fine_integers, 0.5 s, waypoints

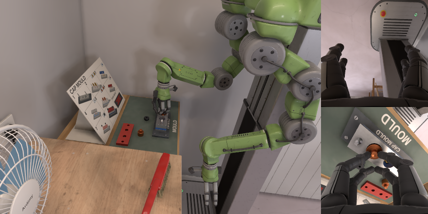R 353 -130 877, 1 0 -100, -61 80 0, 13, tips 18 -14 146, 18 15 146, -18 7 143, -18 -7 143. L 98 190 695, -17 0 -99, 0 -100 0, 126, tips 18 74 147, 18 -74 147, -18 -74 147, -18 74 147. Base. Camera 368 857 1520, -1 -85 -53, -99 -5 10
35266,-13023,87722,-10018,29727,-37,1296,1844,-1434,14644,1842,1461,14593,-1842,661,14325,-1842,-701,14325,9765,18961,69544,-31276,13,2696,12610,1843,7400,14657,1842,-7407,14654,-1842,-7407,14654,-1842,7407,14654,0,0,0

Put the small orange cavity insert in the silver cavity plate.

41711,-4555,88787,-10028,29736,-30,3103,1844,-2351,14630,1842,2347,14688,-1842,2215,14647,-1842,-2254,14646,9752,18959,69547,-31277,12,2695,12610,1842,7401,14657,1842,-7408,14653,-1842,-7408,14653,-1842,7408,14653,6,-1,-1
